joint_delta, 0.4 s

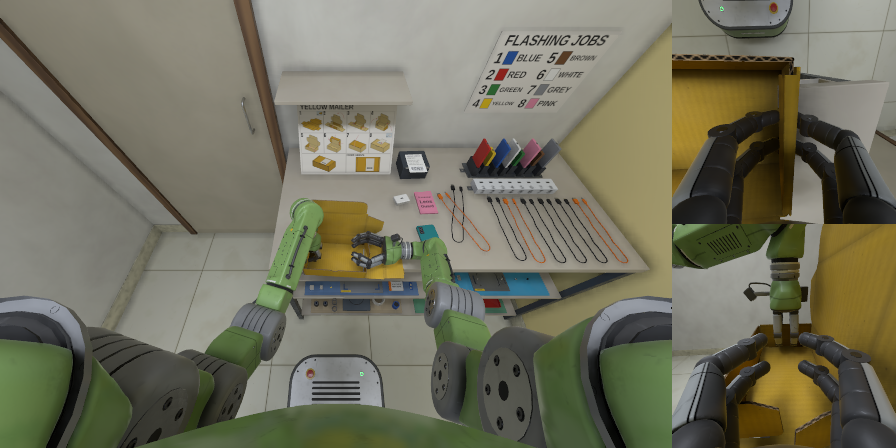R joints 17 6 37 16 124 -125 12, 479 -67 88, 5 100 -6, 100 -5 -1, 34, tips 19 -25 146, 18 25 147, -18 25 146, -18 -25 147. L joints -16 2 27 71 39 -126 -35, 493 105 23, 0 9 -100, 7 99 9, 6, tips 18 10 144, 18 -11 143, -18 -11 144, -18 10 144. Torso joints 809. Base. Head 0 56. Camera 103 -1 803, 56 0 -83, 0 -100 0

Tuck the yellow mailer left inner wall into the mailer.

R500504496498502499498500t500500500i500501500m500500500r500499499 L485508490489472508507498t500499499i500501500m500501500r500495498 B500500500
